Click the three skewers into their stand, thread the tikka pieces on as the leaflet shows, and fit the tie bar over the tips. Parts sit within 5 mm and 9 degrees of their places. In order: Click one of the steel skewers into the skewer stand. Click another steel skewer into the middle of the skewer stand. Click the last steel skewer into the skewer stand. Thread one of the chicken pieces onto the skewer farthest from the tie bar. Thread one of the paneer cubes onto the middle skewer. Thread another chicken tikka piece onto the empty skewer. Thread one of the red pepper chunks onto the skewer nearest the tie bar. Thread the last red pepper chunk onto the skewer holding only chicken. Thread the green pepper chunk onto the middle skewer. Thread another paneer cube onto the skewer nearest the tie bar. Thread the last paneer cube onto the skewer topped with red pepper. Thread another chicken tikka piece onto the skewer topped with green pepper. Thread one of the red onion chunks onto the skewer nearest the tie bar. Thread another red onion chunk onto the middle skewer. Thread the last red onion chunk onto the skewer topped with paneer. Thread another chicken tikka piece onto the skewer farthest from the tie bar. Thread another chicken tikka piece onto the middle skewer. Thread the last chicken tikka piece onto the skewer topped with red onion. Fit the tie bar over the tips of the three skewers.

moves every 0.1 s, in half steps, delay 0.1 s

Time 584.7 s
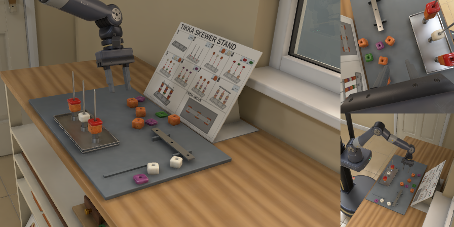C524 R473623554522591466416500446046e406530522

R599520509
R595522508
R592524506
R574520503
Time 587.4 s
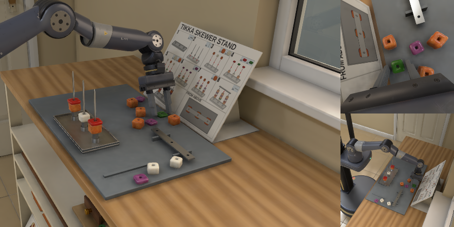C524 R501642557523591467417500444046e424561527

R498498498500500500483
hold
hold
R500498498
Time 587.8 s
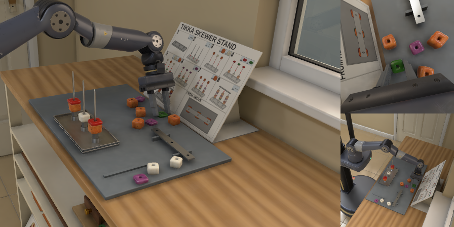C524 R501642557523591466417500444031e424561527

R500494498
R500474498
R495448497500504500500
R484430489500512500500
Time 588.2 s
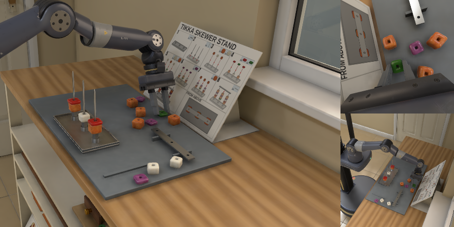C524 R501640557523591466417500444031e424560527

R473424482500520500500
R461436474500528500500
R454450469500534500500
R450458468500538500500
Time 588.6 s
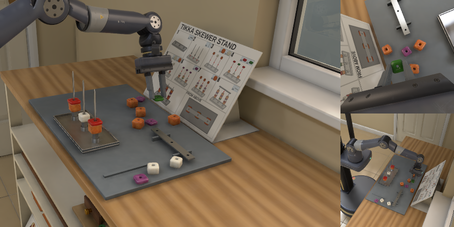C524 R495624553517591463409500459031e419547523

R449458466500540500500
R449458466498538502500
R450458468500538502500
R450458468500538500500
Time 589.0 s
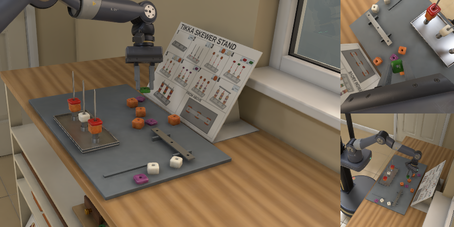C524 R484615546506591460401500486031e415537519

R450458468500538500500
R450458470498538502500
R450456468500538502500
R450458468500538500500
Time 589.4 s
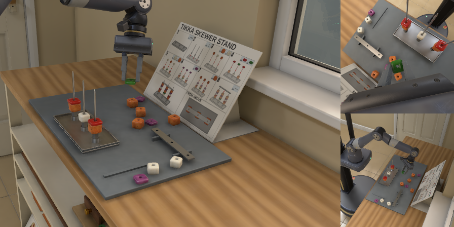C524 R473606540494591460401500515031e410528514

R452460468500538500500
R452460470500536502500
R452462470500536502500
R454466471498538500500
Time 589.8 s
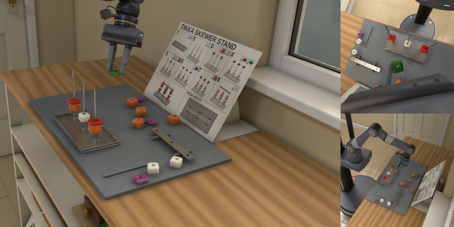C524 R463598533483592464409500542031e405520507

R456472471498538500500
R461480476500538500500
R466490480500538502500
R473502482500536502500
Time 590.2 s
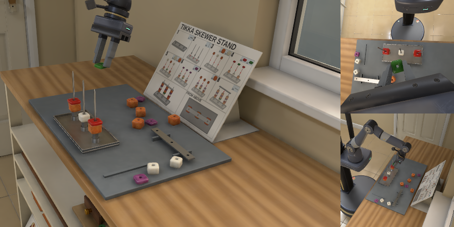C524 R455593528474592470425501566031e401515502

R477512486500536500500
R486520490500530500500
R493522495500522500500
R498514498500512500500
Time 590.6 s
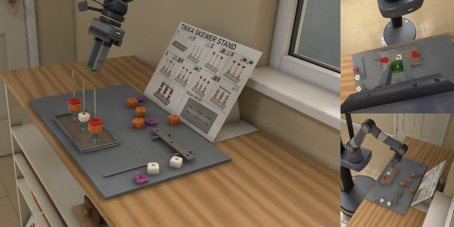C524 R451596526467591477443500582031e401514499

hold
hold
R481502487
R465504476
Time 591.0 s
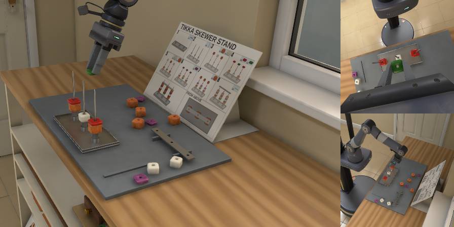C524 R450597525466591478446500584031e400514499

R468506477
R479510483
R490516492
R495518497
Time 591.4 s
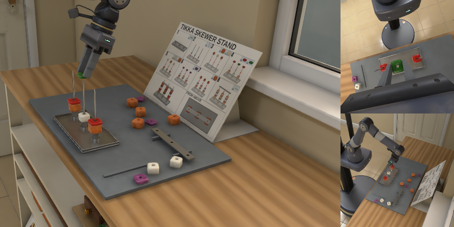C524 R445599521466591478446500584031e397511497

R498526500
R500540500
R500562498
R500580498
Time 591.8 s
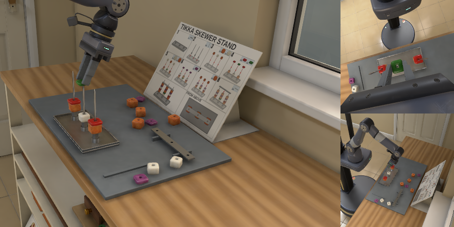C524 R444607522466591478446500584031e400513498

R498584498
R500574498
R500554498
R500532498500500500512
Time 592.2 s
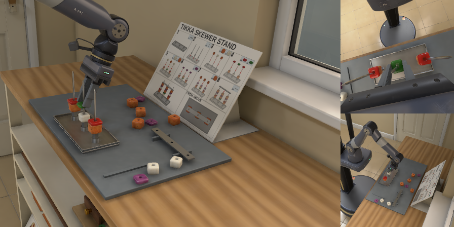C524 R444623521466591478446500584031e405518501

R498516498
hold
hold
hold
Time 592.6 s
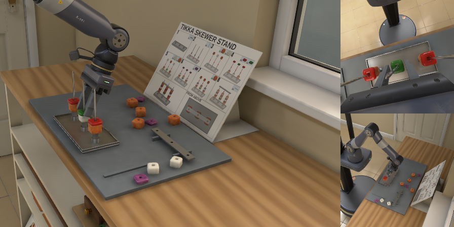C524 R444627521466591478446500584043e407520502

hold
R522492510
R546486518502498500500
R568486504500492500500
R580492480500484500497
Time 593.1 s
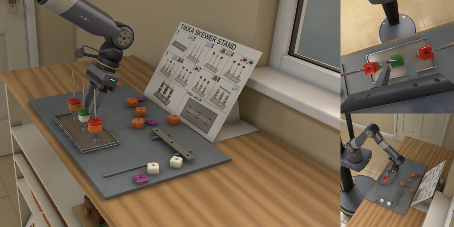C524 R451626524466591478445500583043e411523504

R585498455500478500500
R584504436500474500500
R585506428500470498500
R587506428500470498500
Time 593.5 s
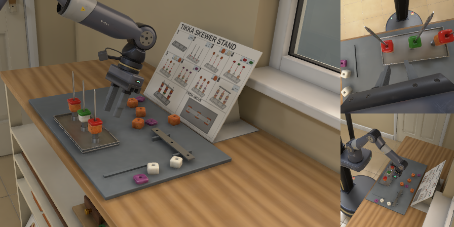C524 R467625516469591473434499575040e418529501

R585504430500472498500
R585506430500472498500
R587506428500470498500
R585506430500470500500
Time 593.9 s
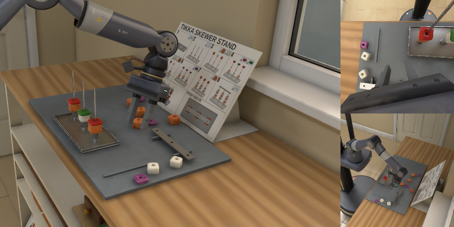C524 R489627499477591467418500557040e429540495

R585504430500472498500
R584504433500472498500
R569504443500476498500
R550504459500482498500
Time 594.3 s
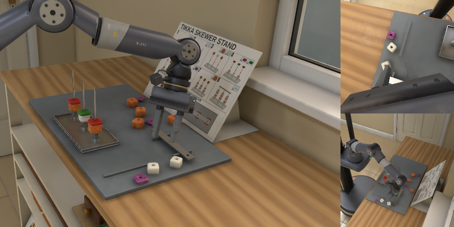C524 R507628484484591463408499538040e437552489

R525500479
hold
hold
hold
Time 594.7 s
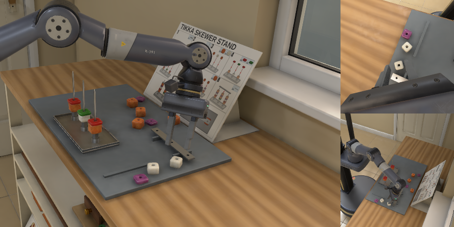C524 R512629480486591462406500533040e439555488

hold
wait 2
R498500502
hold
hold
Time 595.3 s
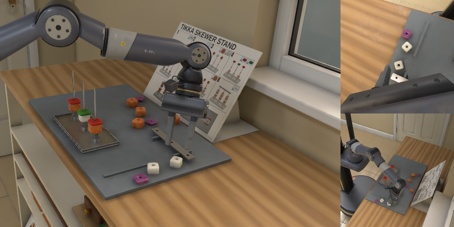C524 R512629481487591462406500533040e439555488

hold
R500514498
R500530498
R498540498
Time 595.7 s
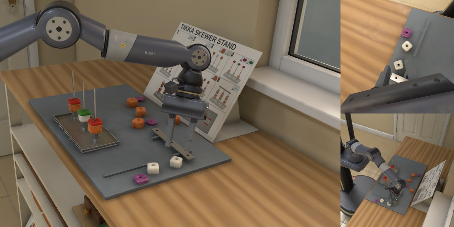C524 R512632481487591462406500533040e439557488

R498538498
R498530498
R498520498
R498512500
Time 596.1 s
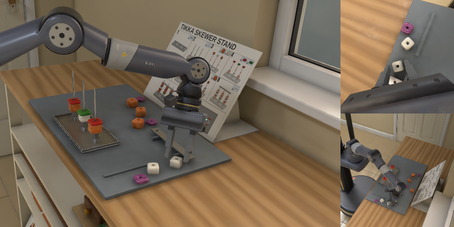C524 R512639480487591462406500533040e440560489

hold
R500500500
R500498500500500500482
hold
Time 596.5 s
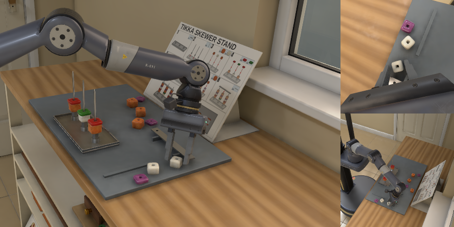C524 R512640481487591462406500533034e441561489

hold
hold
R498496498
R496476499
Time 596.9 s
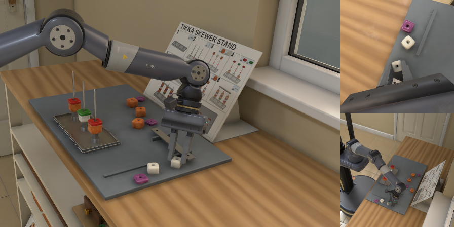C524 R512640481487591462406500533024e440561489

R494454501500502500497
R481432509500506500500
R463422521500514500500
R442424530500520500500
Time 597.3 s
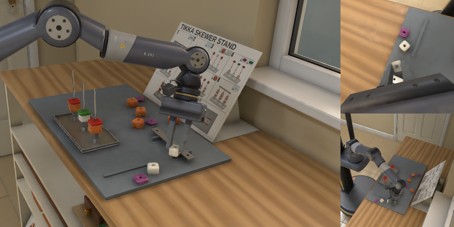C524 R509627483485591462408500538024e437551489

R427440537500526500500
R420446542500530500500
R420450544500530502500
R419448545500530502500
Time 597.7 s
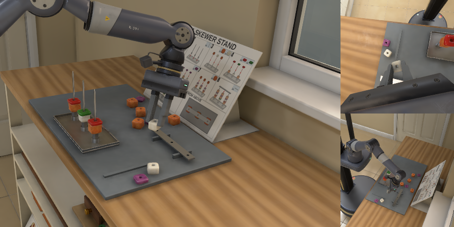C524 R493615491478591466417500556023e427536491

R420448544500530502500
R420448542500530500500
R420450542500530500500
R420448542500530502500
